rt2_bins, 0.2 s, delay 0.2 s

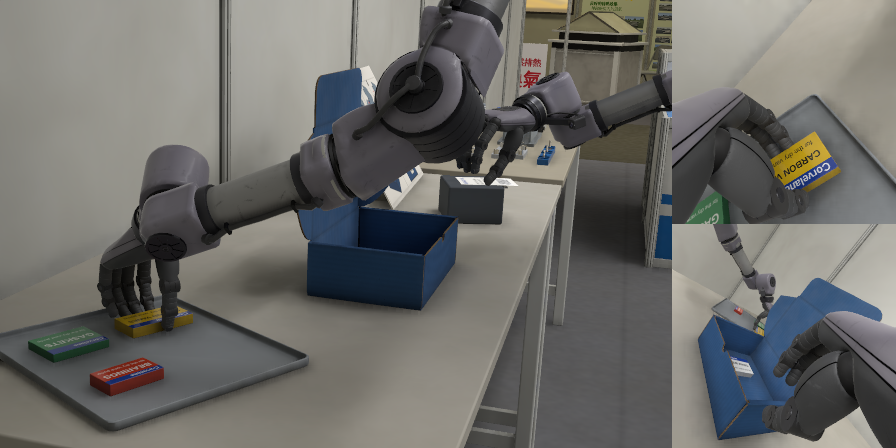R 229 -190 972, 20 46 -87, 36 79 50, 31, tips 15 24 125, 23 70 126, 5 69 126, -13 69 122, -33 71 110. L 462 366 840, -2 -9 -100, -94 33 -1, 40, tips 15 -17 124, 23 -72 125, 5 -71 125, -13 -71 122, -32 -67 109. Base. Camera -268 1232 1242, 46 -85 -24, -88 -48 3

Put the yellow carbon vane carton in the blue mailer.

0 128 128 128 128 128 128 173 128 128 128 128 128 128 128 128 128 128 128 128 128 128 128 128 128 151 128 128 128 189 128 128 128 128 128 128 128 128 128 128 128 128 128 128 128 128 128 128
